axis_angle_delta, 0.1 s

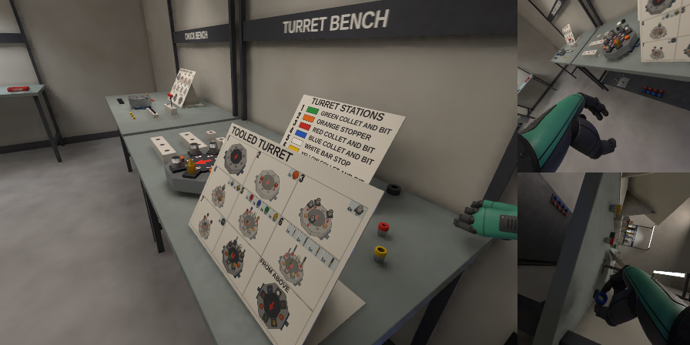R 673 -529 56, 84 -21 -50, 25 97 0, 9, tips 15 31 124, 16 65 125, 7 44 65, -9 41 58, -21 41 52. L 455 404 203, -1 0 -100, -100 -1 1, 43, tips 15 -17 125, 24 -76 125, 6 -76 125, -10 -41 66, -22 -39 59. Base. Head -1 15. Camera 185 -2 441, 89 -2 -45, -2 -100 0

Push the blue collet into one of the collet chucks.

right position: -1.1 1.2 2.6; rotation: 0.61 0.43 -0.66 8.3; gripper: 0.0; thumb: 0.1 1.1 -0.3; index: 0.1 -1.1 -0.3; middle: 0.0 0.1 -0.2; ring: -0.1 0.1 -0.1; little: 0.0 0.0 0.0
left position: 0.0 0.0 0.0; thumb: 0.0 0.0 0.0; middle: 0.0 0.0 0.0; ring: 0.0 0.0 0.0; little: 0.1 0.0 0.0
base: 0.0 0.0 0.0
